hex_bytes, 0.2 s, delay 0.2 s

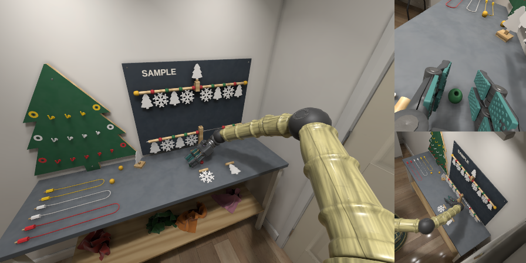R -39 610 700, -77 53 -36, -43 0 90, 40. Base. Head -6 30. Camera 654, 0 50 86, 100 0 0

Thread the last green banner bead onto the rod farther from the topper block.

7CA802821800800800A42800800800800800
